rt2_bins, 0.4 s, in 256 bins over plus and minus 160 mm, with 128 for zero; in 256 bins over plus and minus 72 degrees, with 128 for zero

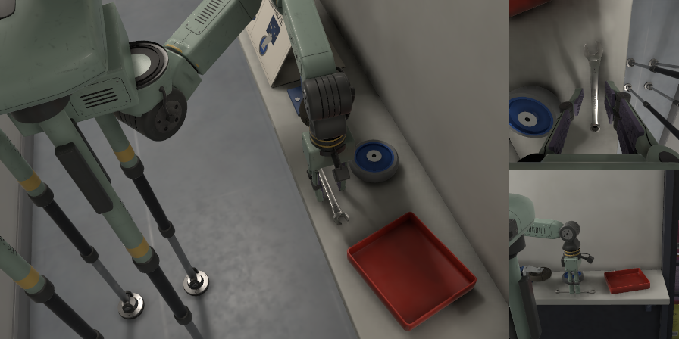R 523 -191 28, 0 0 -100, -100 3 0, 36. Camera 333 -761 863, 5 62 -78, 96 -25 -13

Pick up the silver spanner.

0 128 128 121 128 128 128 178
